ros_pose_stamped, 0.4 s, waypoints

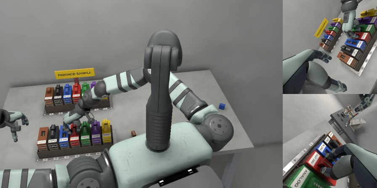R 488 190 953, -2 2 -100, 33 94 1, 13, tips 12 22 105, 21 48 106, 6 49 104, -9 36 47. L 455 381 1073, 0 -1 -100, -87 50 0, 71, tips 13 3 105, 20 -80 106, 5 -81 105, -9 -33 56. Base. Camera -406 248 1873, 70 -30 -64, -40 -92 0
right_pose: {position: {x: 0.4883, y: 0.1896, z: 0.9531}, orientation: {x: -0.166, y: -0.986, z: -0.008, w: 0.010}}
right_gripper: {position: 0.0134}
right_thumb: {thumb_x: 0.0118, thumb_y: 0.0225, thumb_z: 0.1046}
right_index: {index_x: 0.0209, index_y: 0.0476, index_z: 0.1057}
right_middle: {middle_x: 0.0058, middle_y: 0.0493, middle_z: 0.1042}
right_ring: {ring_x: -0.0086, ring_y: 0.0360, ring_z: 0.0467}
left_pose: {position: {x: 0.4549, y: 0.3806, z: 1.0727}, orientation: {x: 0.501, y: -0.866, z: 0.003, w: 0.000}}
left_gripper: {position: 0.0710}
left_thumb: {thumb_x: 0.0128, thumb_y: 0.0028, thumb_z: 0.1047}
left_index: {index_x: 0.0197, index_y: -0.0803, index_z: 0.1055}
left_middle: {middle_x: 0.0048, middle_y: -0.0813, middle_z: 0.1054}
left_ring: {ring_x: -0.0087, ring_y: -0.0333, ring_z: 0.0560}
base: {forward: 0.0000, left: 0.0000, turn_left: 0.000}

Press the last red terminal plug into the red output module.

right_pose: {position: {x: 0.4874, y: 0.1881, z: 0.9536}, orientation: {x: -0.165, y: -0.986, z: -0.009, w: 0.009}}
right_gripper: {position: 0.0229}
right_thumb: {thumb_x: 0.0116, thumb_y: 0.0188, thumb_z: 0.1039}
right_index: {index_x: 0.0204, index_y: 0.0566, index_z: 0.1049}
right_middle: {middle_x: 0.0058, middle_y: 0.0578, middle_z: 0.1048}
right_ring: {ring_x: -0.0087, ring_y: 0.0355, ring_z: 0.0487}
left_pose: {position: {x: 0.4543, y: 0.3797, z: 1.0736}, orientation: {x: 0.501, y: -0.866, z: 0.003, w: 0.000}}
left_gripper: {position: 0.0380}
left_thumb: {thumb_x: 0.0127, thumb_y: -0.0150, thumb_z: 0.1045}
left_index: {index_x: 0.0197, index_y: -0.0632, index_z: 0.1054}
left_middle: {middle_x: 0.0055, middle_y: -0.0633, middle_z: 0.1054}
left_ring: {ring_x: -0.0087, ring_y: -0.0333, ring_z: 0.0559}
base: {forward: -0.0001, left: -0.0002, turn_left: -0.001}
